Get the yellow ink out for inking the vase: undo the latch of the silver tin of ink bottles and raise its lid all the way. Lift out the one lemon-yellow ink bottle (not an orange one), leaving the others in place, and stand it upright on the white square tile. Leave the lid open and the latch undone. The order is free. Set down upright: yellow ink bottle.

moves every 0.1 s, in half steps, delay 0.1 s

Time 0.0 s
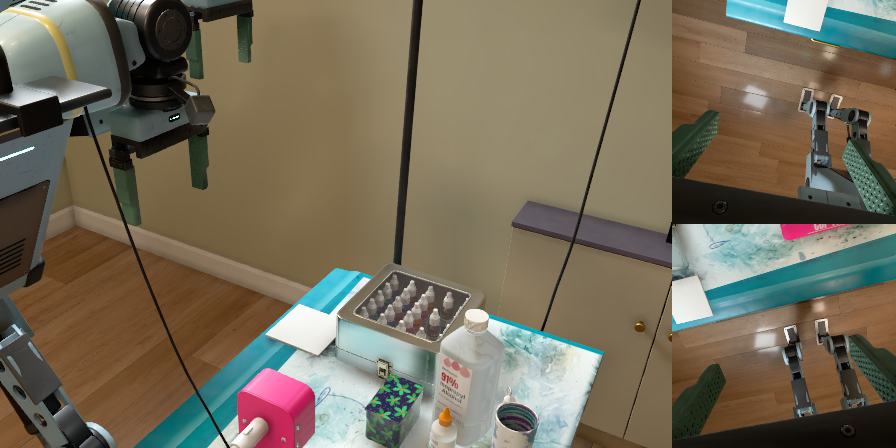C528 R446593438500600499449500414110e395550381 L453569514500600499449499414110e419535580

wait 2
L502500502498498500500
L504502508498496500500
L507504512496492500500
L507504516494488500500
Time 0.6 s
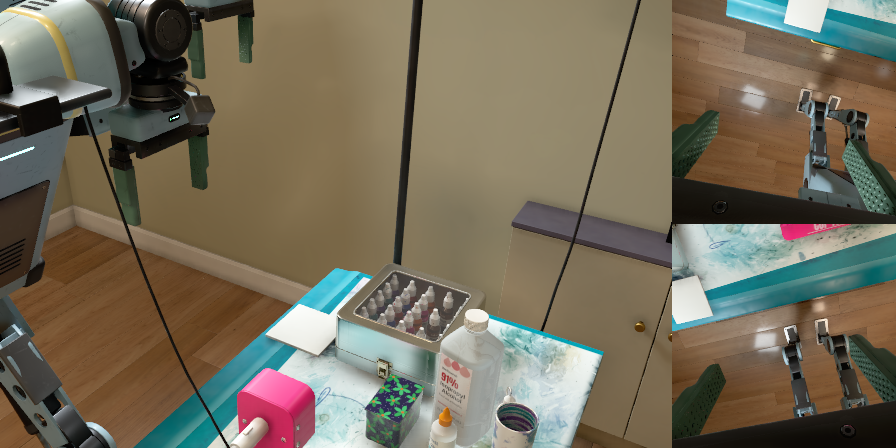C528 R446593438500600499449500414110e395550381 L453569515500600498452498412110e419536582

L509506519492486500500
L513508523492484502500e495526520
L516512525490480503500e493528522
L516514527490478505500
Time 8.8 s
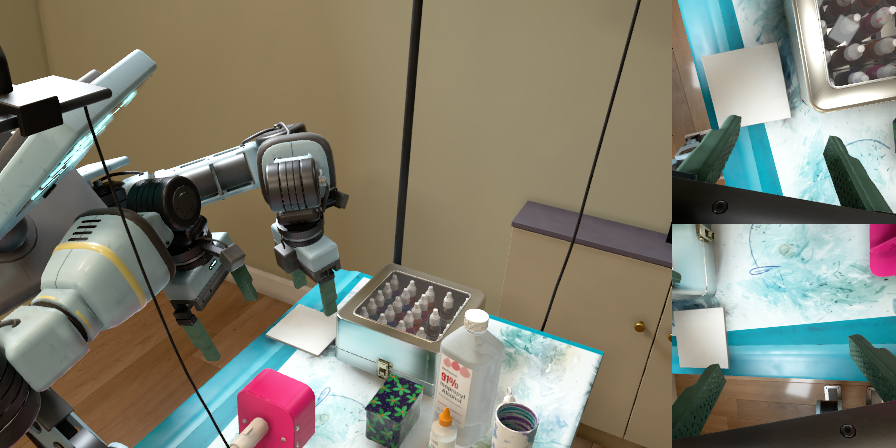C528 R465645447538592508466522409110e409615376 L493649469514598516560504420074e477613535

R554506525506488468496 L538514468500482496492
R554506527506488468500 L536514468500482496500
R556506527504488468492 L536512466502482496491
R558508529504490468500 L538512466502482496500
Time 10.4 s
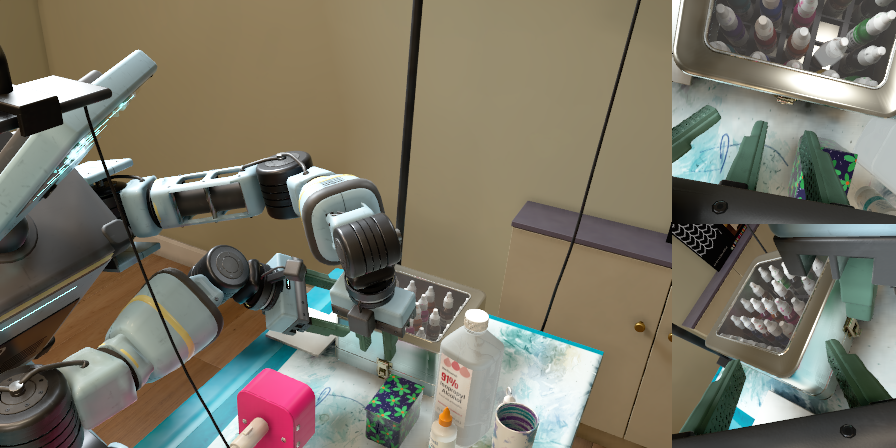C528 R503652468583546532513540409072e416633386 L516656448513597523586500449030e480616506

R498488502500504500500 L500534508498500500500
R496482506500506500500 L501550512498500502497
R494480506500506500500e503496512 L501552514498498502500e505520520
R494482504500504500500e503502510 L501540510
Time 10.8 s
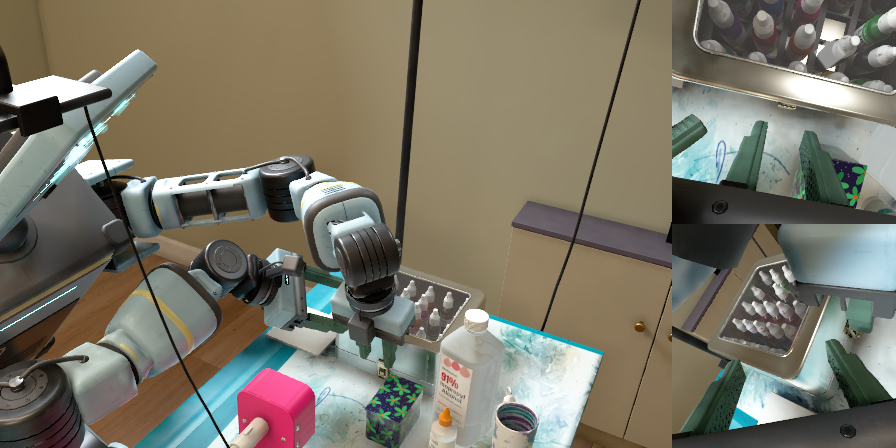C528 R502649469584546529510540409072e416632388 L516664450512597522586500449027e481620510

L500520504
R500500500
hold
hold
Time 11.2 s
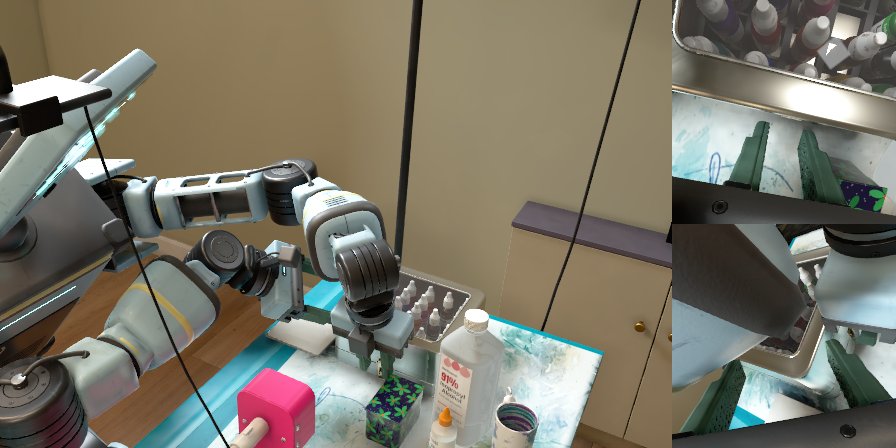C528 R502647469584546528509540409072e416632388 L516668451512597521586500450027e481621511

hold
hold
R514510495510506491500
R525520490519510485500 L500502500
R529528490523510483500 L500504500498500500500
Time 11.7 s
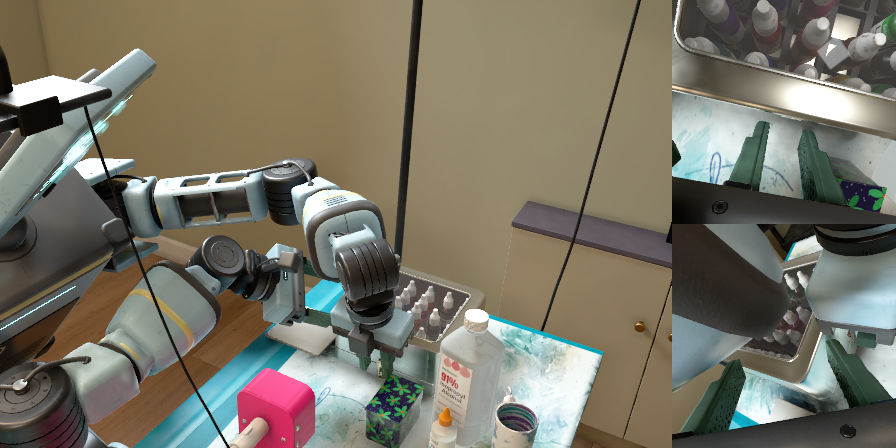C528 R504649469587541528508544410072e416634388 L516668451512597521586500450027e481621511

R526530492519510483500 L500504500
R516530497511506489500 L500504502
R508530502506502496500 L500504500
R506532504502502498500 L500504500
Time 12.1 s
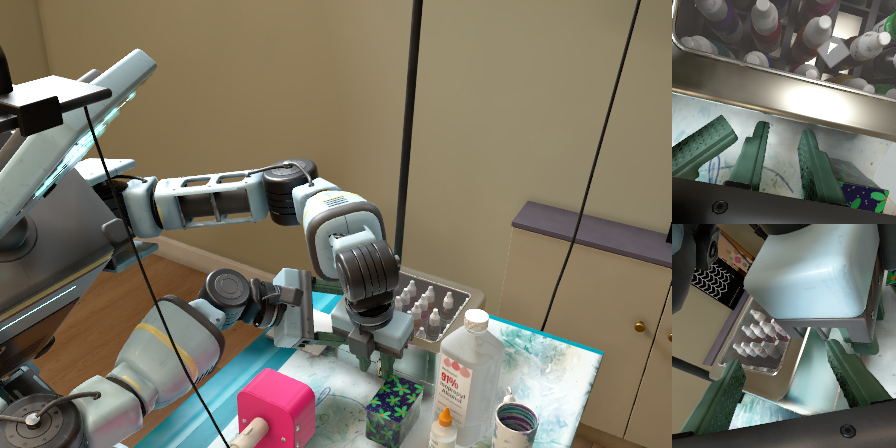C528 R508655468591530527508553416072e416645388 L516669451512597520586500450027e481621511

R504532506 L500504500498500502500
R502530506e502496504
R502538506e504468502 L500504500
R502538506e504472504
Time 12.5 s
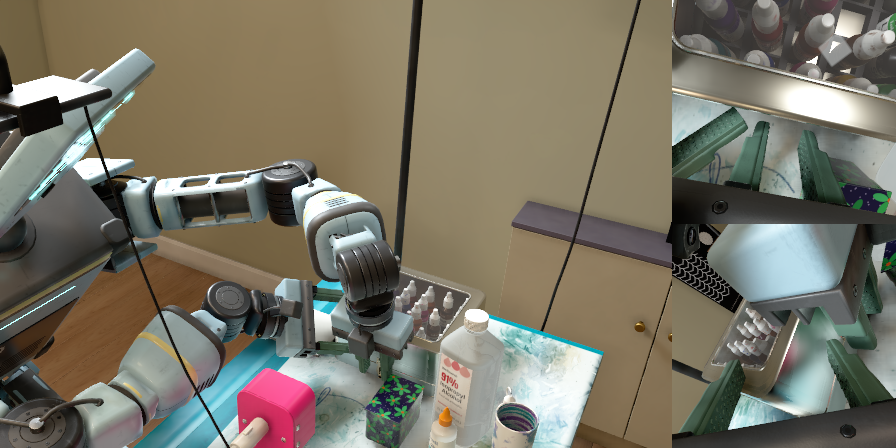C528 R509658468593526527509555417073e416648389 L516669451511597520586500450027e481622512

R502538506e502490506
Re502498508
hold
hold
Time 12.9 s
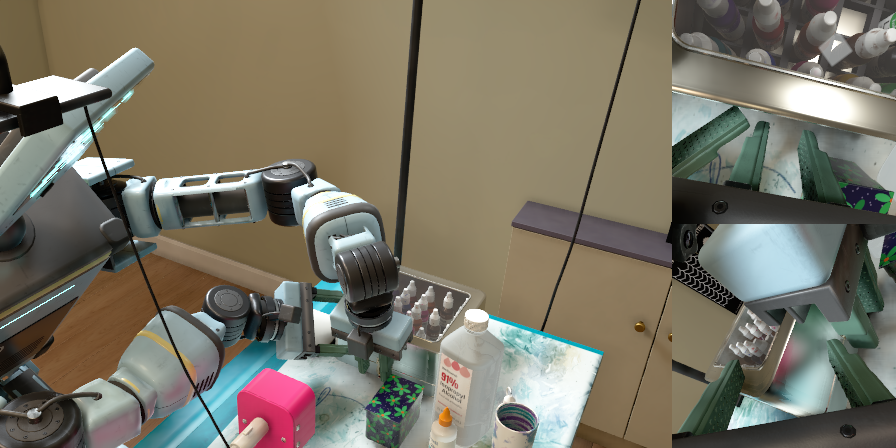C528 R509659468593525528509558419074e416645388 L516669451511597520586500450027e481622512

hold
L506502502
L506504502
L506504502
hold
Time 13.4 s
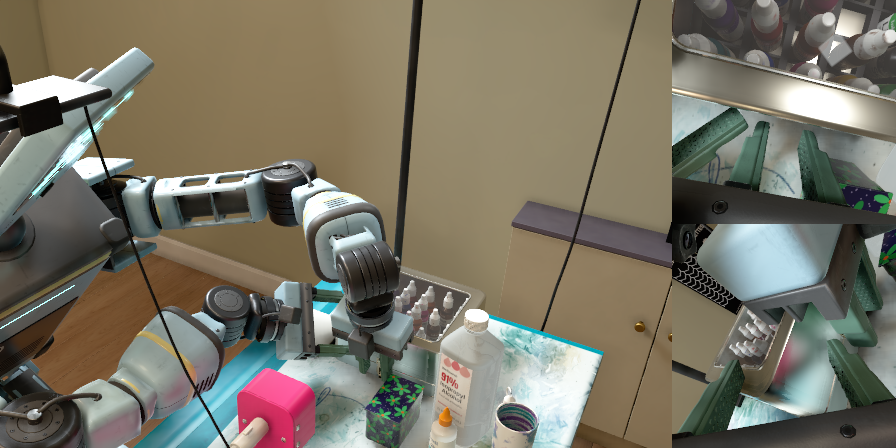C528 R509659468593525528509559419074e416645388 L516670451511597520586500450027e481622512

hold
L508518506
L513530509
L513528511
L508516508
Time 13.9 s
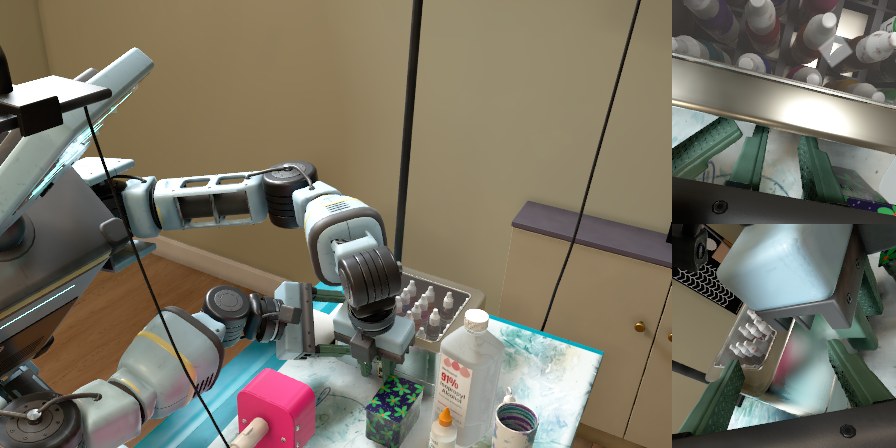C528 R509659468593525528509559419074e416645388 L517673452511597520586500450027e482624512

L506510504
L504506502
hold
L502502502500500500473
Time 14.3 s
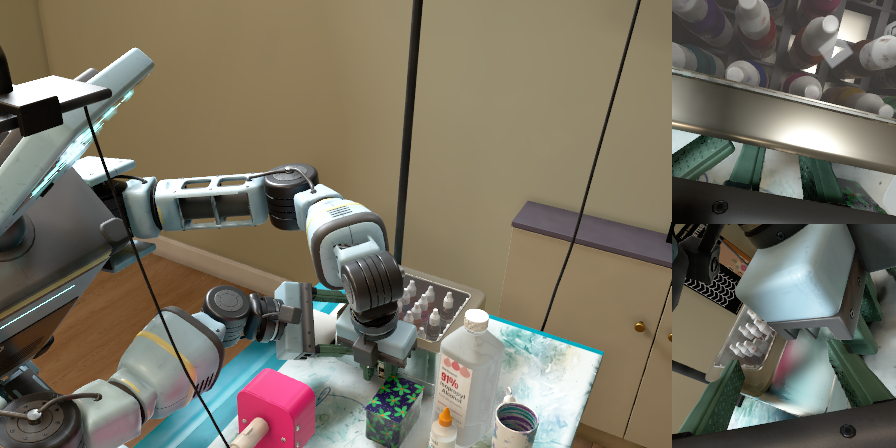C528 R509659468593525528509559419074e416645388 L518675453511597520586500450027e482625513

hold
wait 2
L502502500
R504534508 L500502496
L497502490
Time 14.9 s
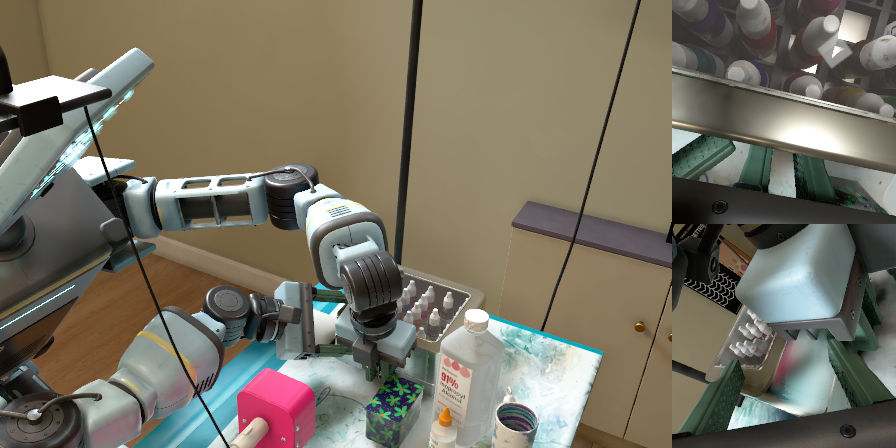C528 R509659468593525528509559419074e416645388 L518675453512597520586500450018e482625513

R507536510 L493500484
R507536512 L491500479
R507536512 L491500479
hold
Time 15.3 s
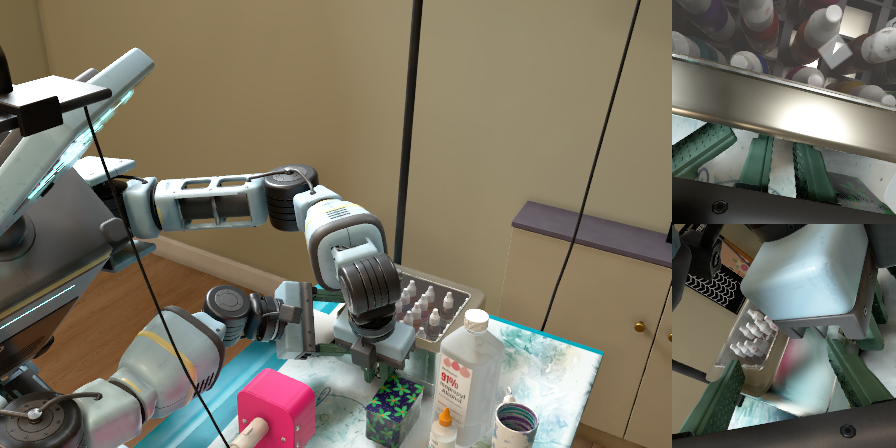C528 R509659469593525528509559419074e416645389 L516674451512597520586500450018e482624511

hold
L502508500498500502510
L502508500498500502506
hold
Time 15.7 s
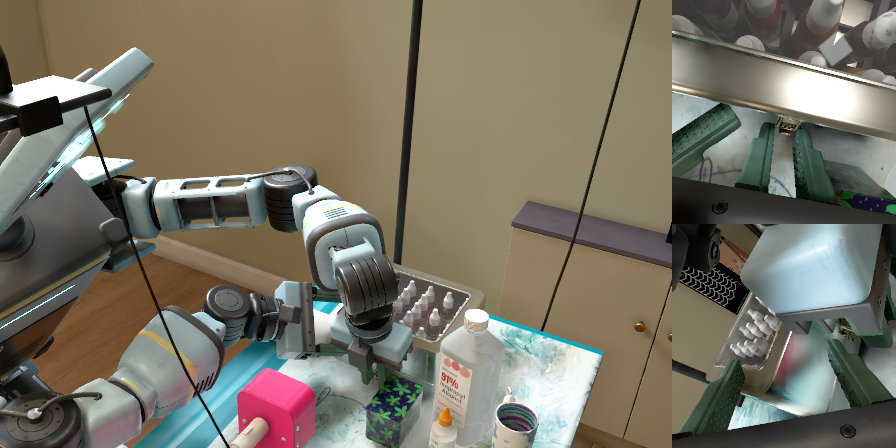C528 R509659469593524528509559419074e416645389 L516674450512597520586500450026e482625511

hold
R507532510 L506502502500500500500
R502510506 L508504508502500500500
R496488502 L511504513
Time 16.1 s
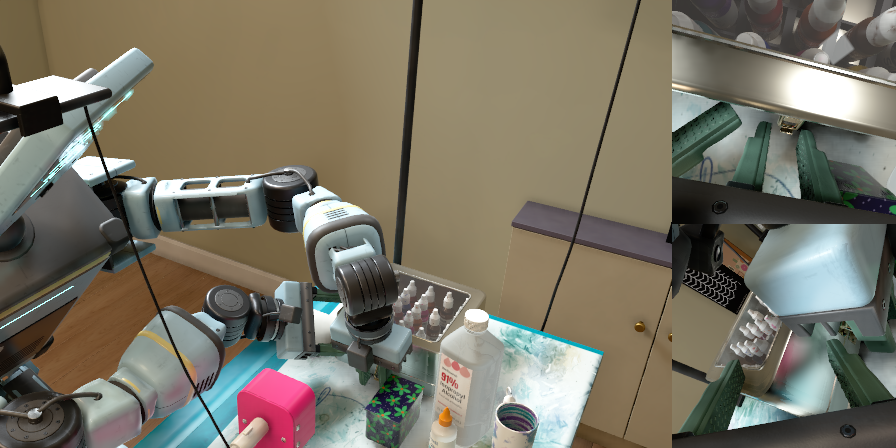C528 R509659469593524528509558419073e416645389 L516674450512597520586500450024e482625511

R471482514 L507504512502500500500
R449484523
R461494518
hold
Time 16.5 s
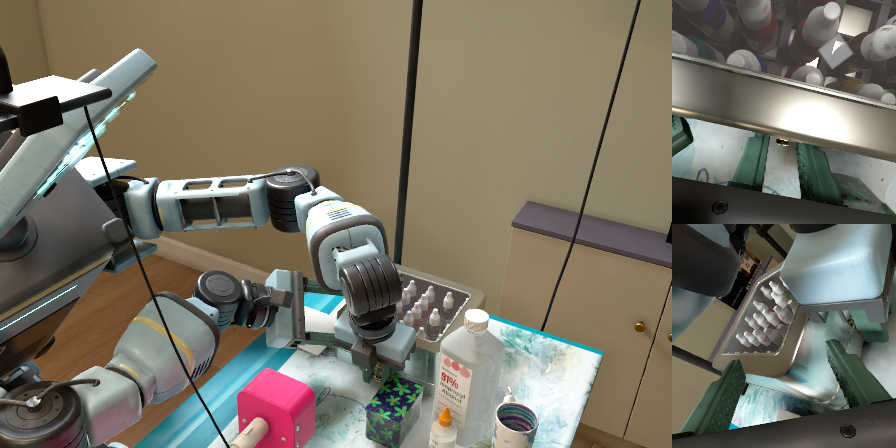C528 R503656471592528527508554416072e416641388 L517674452512597521586500450024e482625512

L502502500
L500500500500500500497
L500500500
L500502500500500500497
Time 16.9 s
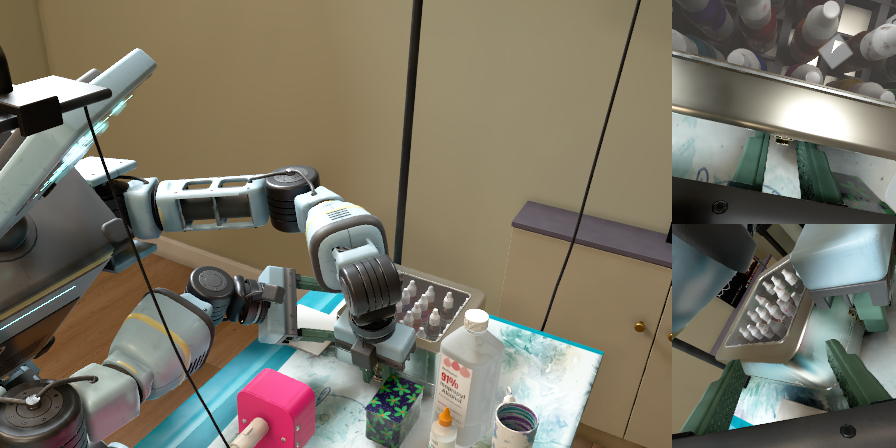C528 R502656472592529527508554416072e416640388 L517674452512597521586500450021e482625511

hold
L500502500500500500497
hold
L500500498
L498492494502500498500
L493480488
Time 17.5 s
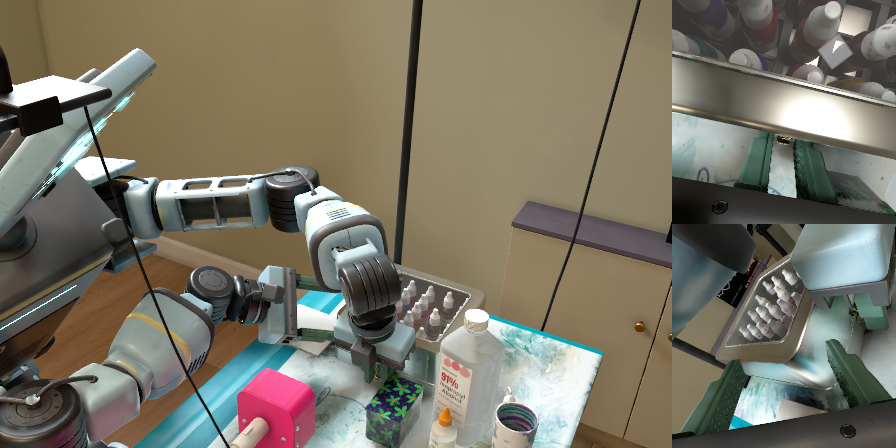C528 R502656472592529527508554416072e416640388 L517674452512597521586500450019e482624511

L493466488504500498500e495476484
L498456496508500496508
L502450500512500491500
L502448504516500491500e491462479
